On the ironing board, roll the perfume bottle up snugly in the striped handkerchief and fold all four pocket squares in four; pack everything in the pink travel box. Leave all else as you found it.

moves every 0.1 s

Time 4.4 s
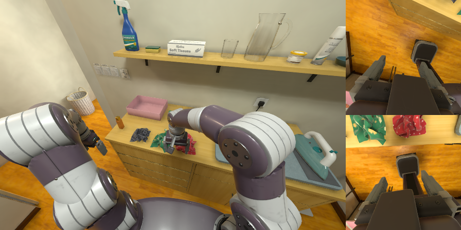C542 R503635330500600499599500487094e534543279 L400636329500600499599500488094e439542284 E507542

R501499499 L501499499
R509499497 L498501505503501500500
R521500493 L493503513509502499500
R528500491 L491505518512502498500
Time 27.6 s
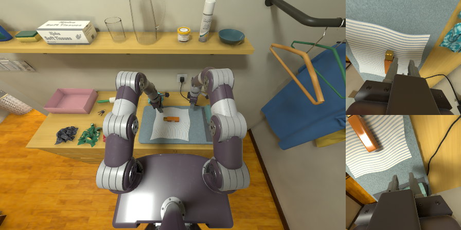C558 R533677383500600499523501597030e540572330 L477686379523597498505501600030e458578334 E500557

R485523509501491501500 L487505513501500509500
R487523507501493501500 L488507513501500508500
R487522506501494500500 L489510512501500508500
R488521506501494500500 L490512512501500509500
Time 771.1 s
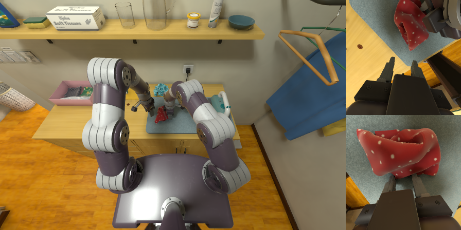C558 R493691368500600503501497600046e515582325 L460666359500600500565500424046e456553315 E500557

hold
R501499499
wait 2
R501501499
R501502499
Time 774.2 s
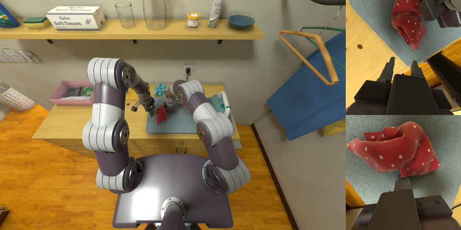C558 R494689373500600502500498600002e516583327 L460666359500600500565500424046e456553315 E500557

R508483493498501500500
R509483492
R509484492
R510486491
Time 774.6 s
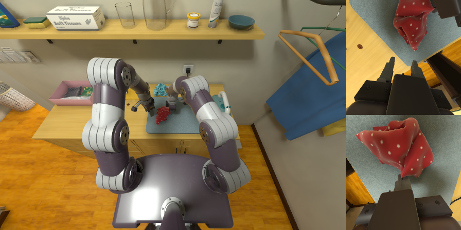C558 R498682371500600500501500600002e519576325 L460666359500600500565500424046e456553315 E500557

R511486490
R512487489
R513488488
R514489489
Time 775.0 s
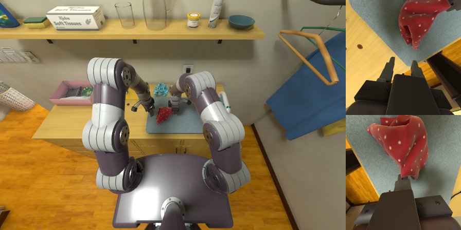C558 R503677367500600500501500600002e522569322 L460666359500600500565500424046e456553315 E500557

R514491489
R514493489
R515494489
R517494489
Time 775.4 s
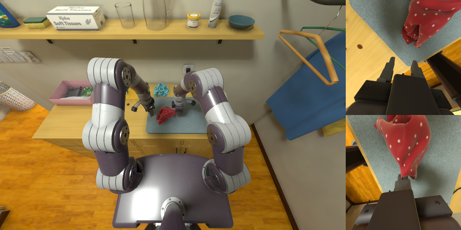C558 R509674362500600500501500600002e525564319 L460666359500600500565500424046e456553315 E500557

R518495489
R519496489
R518497490
R511498493
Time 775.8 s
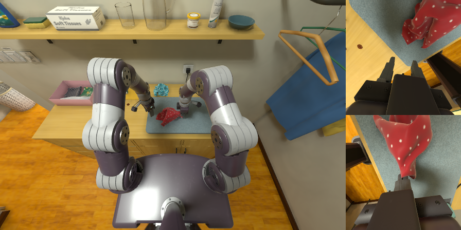C558 R516673358499600500501500600002e530561317 L460666359500600500565500424046e456553315 E500557

hold
hold
hold
hold
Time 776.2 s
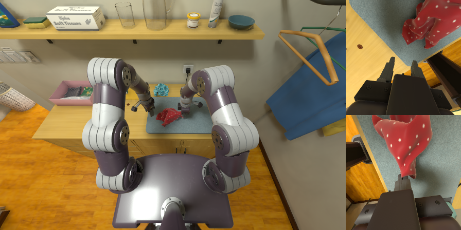C558 R517672358500600500501500600002e530560316 L460666359500600500565500424046e456553315 E500557

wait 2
L501500500500501500500
L504504502500507500500
L507508505500514500500
L509510506500518500500
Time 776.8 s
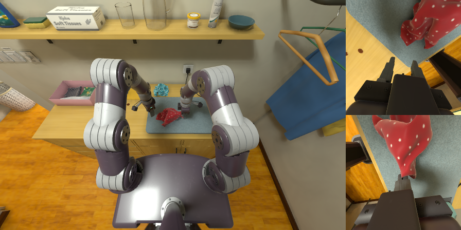C558 R517672358500600500501500600002e530560316 L461668360500600500556500417046e457555317 E500557

L510511506500518500500
L509512505501517500500
L508513505501518500500
L508513504500518500500
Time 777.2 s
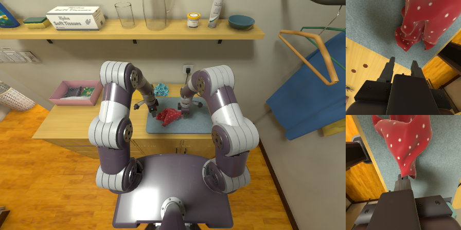C558 R517672358500600500501500600002e530560316 L465673363500600500532500405046e459560321 E500557

L508513504500517500500
L508514503501515500500
L507515503502514500500
L507516503503514500500
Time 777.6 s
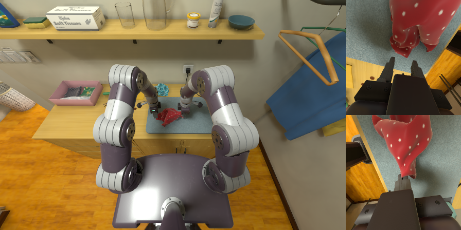C558 R517672358500600500501500600002e530560316 L468680365500600500509500400046e462565325 E500557

L506516501503513500500
L504510500502508500500
hold
hold
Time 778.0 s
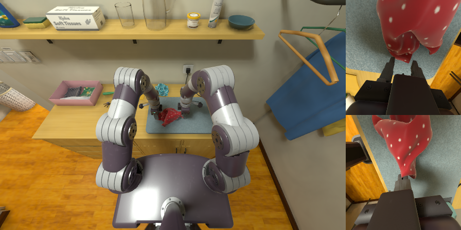C558 R517672358500600500501500600002e530560316 L470684365500600503496503400046e463568326 E500557

L500499499500500500500
hold
L501498498500499500500
L504494491499495500500
L508490483499491500500
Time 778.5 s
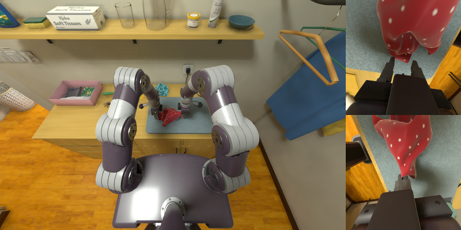C558 R517672358500600500501500600002e530560316 L471684364500600502499502400046e463567325 E500557

L510491479498489500500
L511494478498489500500
L512498479499490500500
L512502480500491500500
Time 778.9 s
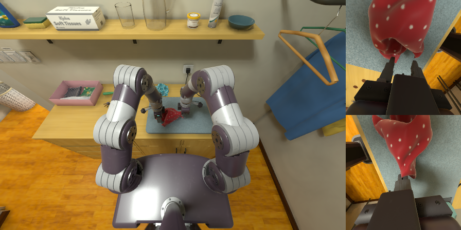C558 R517672358500600500501500600002e530560316 L475681355500600501515501401046e467563322 E500557

L513506480501492500500
L513508481501492500500
L509505488
hold
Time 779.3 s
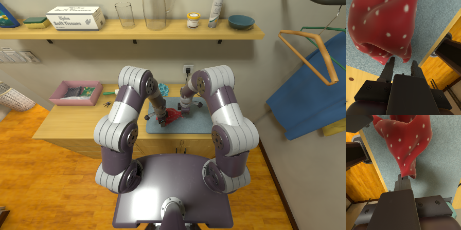C558 R517672358500600500501500600002e530560316 L480684349499600502526502403046e471563320 E500557

hold
L499499499
L500500499500500500490
L503506498499499500500
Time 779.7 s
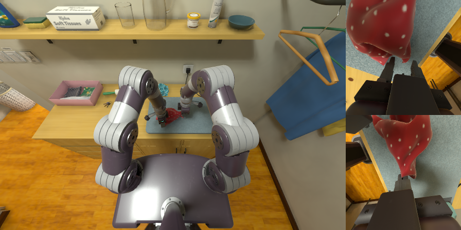C558 R517672358500600500501500600002e530560316 L480684348499600502525502403036e471563320 E500557

L505512498498499499500
L504513499
L502511499
L501508499
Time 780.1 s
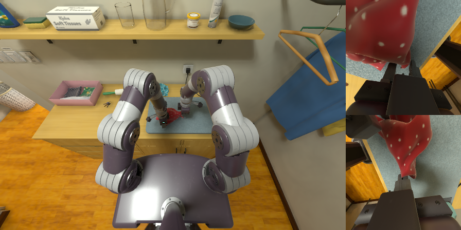C558 R517672358500600500501500600002e530560316 L481689348500600500526500404036e472568322 E500557

L500506499
L500503499
hold
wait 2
L500500499
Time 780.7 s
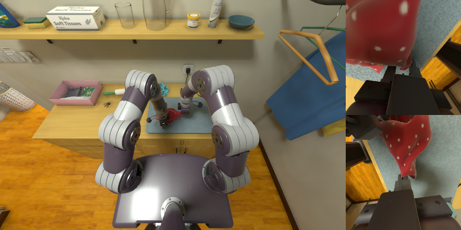C558 R517672358500600500501500600002e530560316 L482691348500600500526500404036e473569323 E500557

L500501499
L500501499
L500501499
L500502499
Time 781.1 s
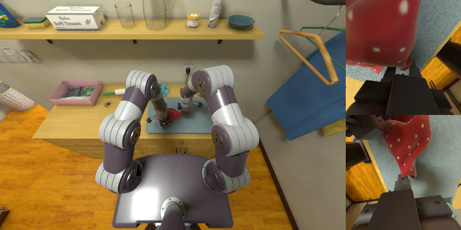C558 R517672358500600500501500600002e530560316 L482692348500600500526500404036e473570323 E500557

L500502499500500500494
hold
hold
L499501499
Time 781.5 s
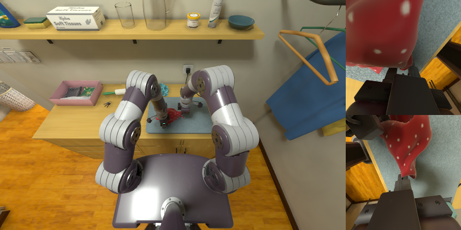C558 R517672358500600500501500600002e530560317 L482692348500600500526500404031e473570324 E500557

L499501499500500500493
R500499499
L500501499
hold
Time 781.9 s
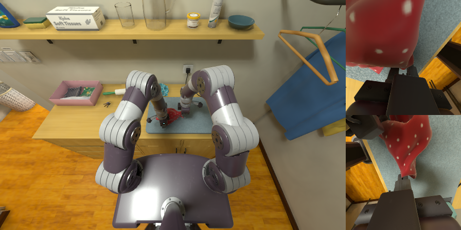C558 R517672358500600500501500600002e530560317 L481692348500600500526500404023e473570324 E500557

L500501499500500500494
hold
L499501500500500500494
hold
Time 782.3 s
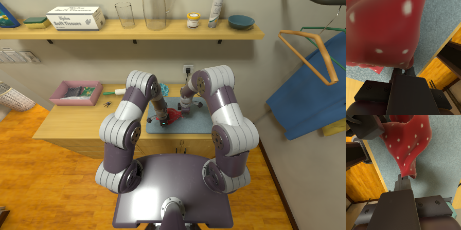C558 R517672358500600500501500600002e530560317 L482692349500600500526500404011e473570324 E500557

L499501500500500500497
hold
L500501500500500500497
hold
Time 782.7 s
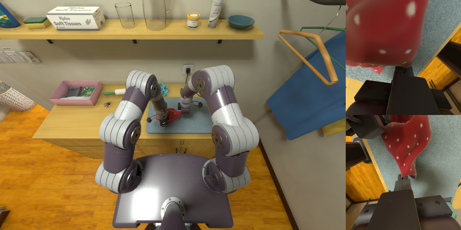C558 R517672358500600500501500600002e530560317 L481692349500600499526500404006e473570324 E500557

hold
hold
hold
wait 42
R500499499 L499499500
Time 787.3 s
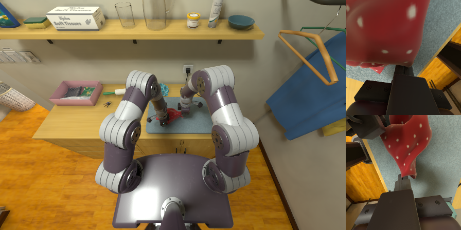C558 R517672358500600500501500600002e530560317 L481692349500600500526500403006e473570324 E500557

R500497498500499500500 L497489500500502500500
R500494497 L496477501501505500500
R499491496 L496472500501506500500
R499490495500500499500 L496472499500506500500
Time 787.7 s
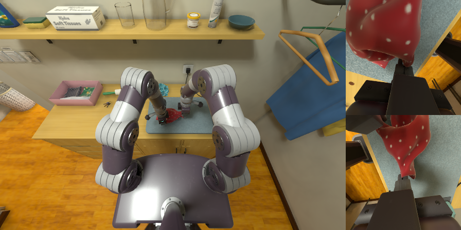C558 R517670357500600500500500600002e530559315 L480685349500600501521501402006e471564320 E500557

R500490494 L496474500500506500500
R501490495 L497475501500506500500
R501489495 L498476501500506500500
R501488494 L497476500499506500500
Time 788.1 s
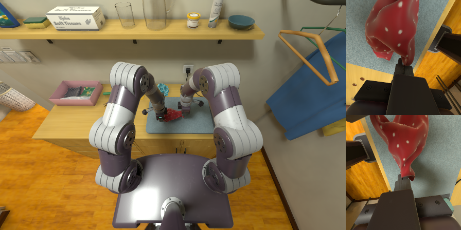C558 R517666355500600500500500600002e531556312 L479674350500600501512501401006e468557315 E500557

R501486493 L497477499499506500500
R501485493 L498477500500506500500
R500484494 L498477500500506501500
R500484494 L498476499500505501500
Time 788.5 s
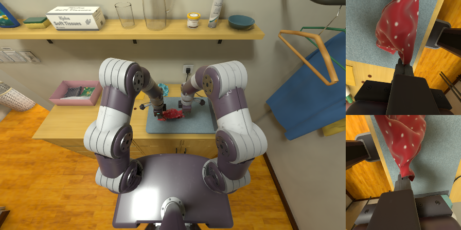C558 R518660353500600500500500600002e532552308 L478664350500600500503500400006e466551310 E500557

R500483494 L499476499500503500500
R500483494 L500476499
R500482494 L500476497
R500480494 L499476497
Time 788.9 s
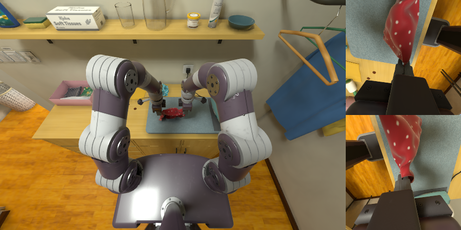C558 R518653351500600500500500600002e533547303 L477654350500600501500501400006e464546304 E500557

R500479494 L499476497
R500478495 L500476496
R500478495 L500475496
R500477494 L500475496
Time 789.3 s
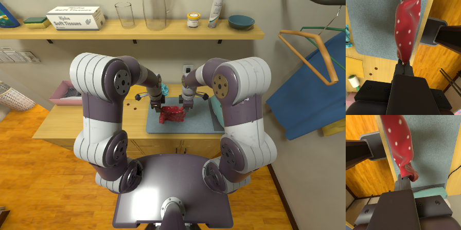C558 R518644349500600500500500600002e534543297 L477644349500600501500501400006e462541298 E500557

R500475494 L500475495
R500475495 L500475495
R500474496 L500476494
R500475496 L500477495
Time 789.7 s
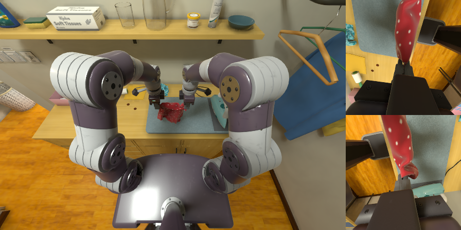C558 R518633347500600500500500600002e536539292 L477633347500600501500501400006e460537292 E500557

R500484497 L500486496
R500494498 L500495498
L500499499
hold
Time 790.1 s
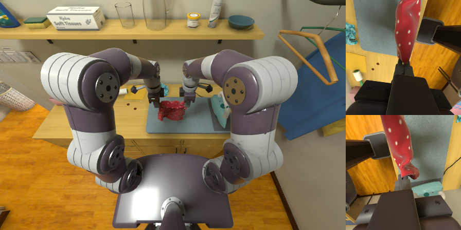C558 R518629347500600500500500600002e537538290 L477630347500600500500500400006e460536290 E500557

hold
hold
R500499498
R500499498
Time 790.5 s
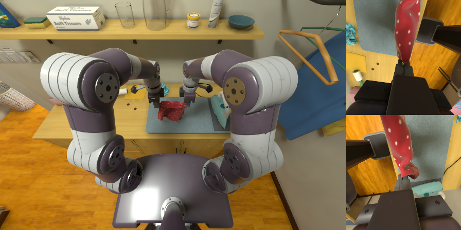C558 R518629347500600500500500600002e537538290 L477630347500600500500500400006e460536290 E500557

hold
hold
hold
hold
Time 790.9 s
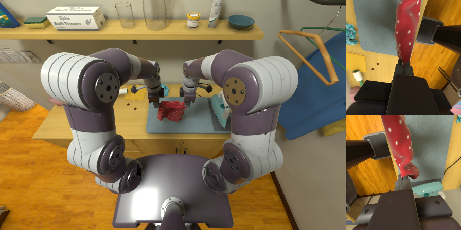C558 R518629347500600500500500600002e537538289 L477630347500600500500500400006e460536290 E500557

L500499498
hold
hold
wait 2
R501499498 L498499499
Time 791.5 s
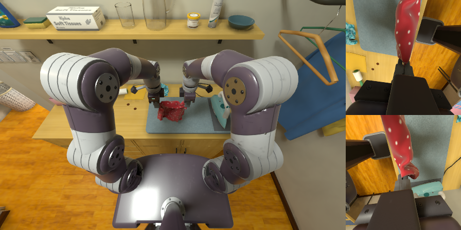C558 R518629347500600500500500600002e537538289 L477630347500600500500500400006e460536290 E500557

R502499498
R503499499 L498499499
R503499499 L498500499
R502500499 L497500499
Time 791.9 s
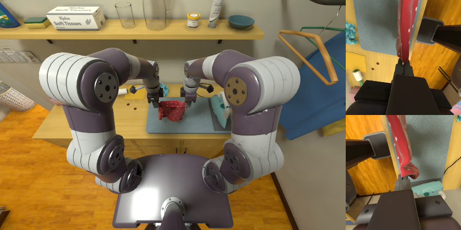C558 R519629346500600500500500600002e537538289 L476630347500600500500500400006e459536290 E500557

R502500499 L497499498
R503499499
L498499499
R503499499 L497499499
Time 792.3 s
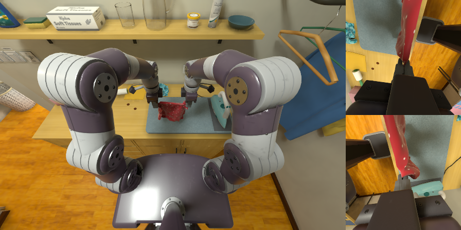C558 R519629347500600500500500600002e537538289 L475630347500600500500500400006e459536289 E500557

R500499499 L501499499
hold
hold
hold
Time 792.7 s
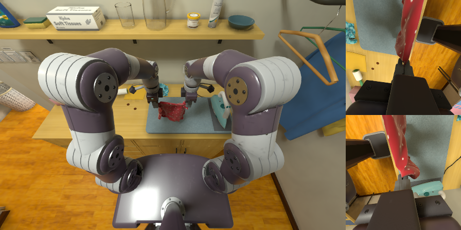C558 R519629347500600500500500600002e537538289 L475630347500600500500500400006e459536289 E500557

hold
hold
hold
hold
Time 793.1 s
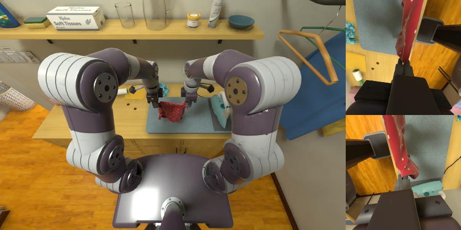C558 R519629347500600500500500600002e537538289 L476630347500600500500500400006e459536289 E500557

hold
hold
hold
hold
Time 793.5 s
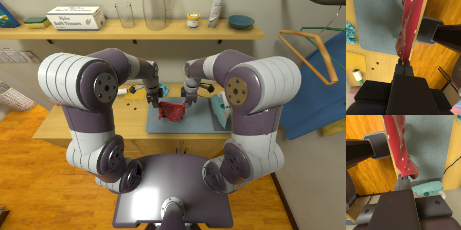C558 R519629347500600500500500600002e537538289 L476630347500600500500500400006e459536289 E500557

hold
hold
hold
hold
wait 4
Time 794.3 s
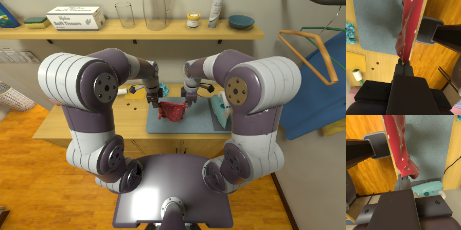C558 R519629347500600500500500600002e537538289 L476630347500600500500500400006e459536289 E500557

hold
hold
hold
hold
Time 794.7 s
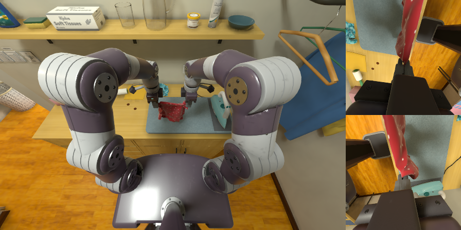C558 R519629347500600500500500600002e537538289 L476630347500600500500500400006e459536289 E500557

hold
hold
R500501482 L499500482
R500502465501500500500 L500501465
